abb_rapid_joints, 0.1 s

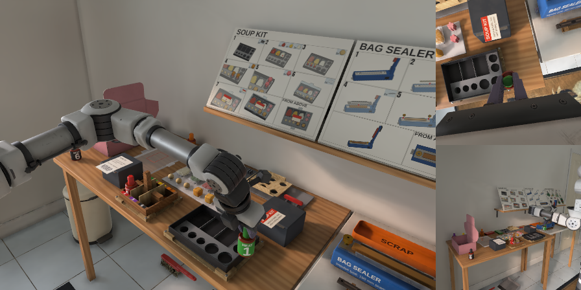R joints 2 96 92 104 110 85 91, 624 -436 151, 40 -14 -91, -32 -95 1, 20. Torso joints 638. Base. Camera 68 -587 660, 82 35 -44, 41 -91 3
MoveAbsJ [2.0,96.0,92.5,103.7,109.8,84.7,90.8], vmax, fine, tool0;
g_MoveTo 19.5;
Set_torso [637.8];
Set_base [0.0,0.0,0.0];

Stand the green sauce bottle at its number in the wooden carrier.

MoveAbsJ [1.7,96.0,92.4,103.8,109.9,84.5,90.9], vmax, fine, tool0;
g_MoveTo 0.0;
Set_base [7.3,6.2,0.3];
